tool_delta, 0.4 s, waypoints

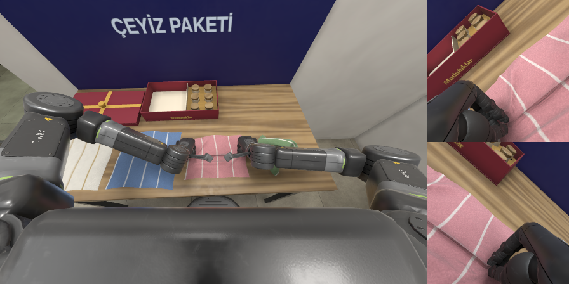R 125 597 280, -1 100 0, -11 0 99, 0, tips 14 40 125, 22 50 126, 7 51 125, -10 41 57, -22 41 52. L -98 598 271, 0 100 0, -3 0 -100, 0, tips 15 -40 125, 23 -52 126, 4 -50 125, -10 -40 58, -21 -40 53. Base. Head 0 60. Camera 614, 0 87 49, 100 0 0

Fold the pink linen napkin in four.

R497500500500499500500t504531486i497483492m498486493r500503498l500501499 L499500499500500500500t503470485i497517493m501513493r500497497l500498498 B500500500
